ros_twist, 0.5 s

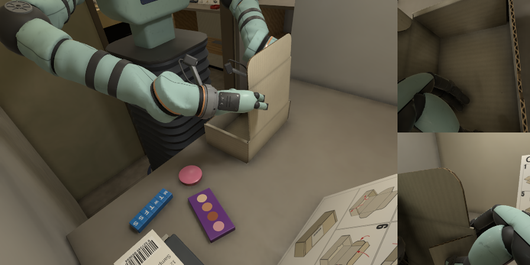R 553 -190 1002, -7 83 -56, 98 17 13, 11, tips 13 21 104, 17 46 105, 4 44 105. L 487 -86 866, -33 35 -88, -61 63 48, 40, tips 13 -13 105, 18 -66 105, 3 -65 105. Base. Camera 775 -571 1286, -57 52 -63, 74 66 -12

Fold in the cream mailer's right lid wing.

right_twist: {linear: {x: -0.022, y: -0.045, z: 0.010}, angular: {x: -0.18, y: -0.35, z: -0.18}}
right_gripper: {position: 0.063}
right_thumb: {thumb_x: 0.000, thumb_y: -0.053, thumb_z: -0.001}
right_index: {index_x: 0.000, index_y: 0.056, index_z: 0.000}
right_middle: {middle_x: -0.001, middle_y: 0.054, middle_z: 0.001}
left_twist: {linear: {x: 0.000, y: 0.000, z: 0.000}, angular: {x: 0.00, y: 0.00, z: 0.00}}
left_gripper: {position: 0.052}
left_thumb: {thumb_x: 0.000, thumb_y: 0.000, thumb_z: 0.000}
left_index: {index_x: 0.000, index_y: 0.000, index_z: 0.000}
left_middle: {middle_x: 0.000, middle_y: 0.000, middle_z: 0.000}
cmd_vel: {linear: {x: 0.000, y: 0.000}, angular: {z: 0.000}}
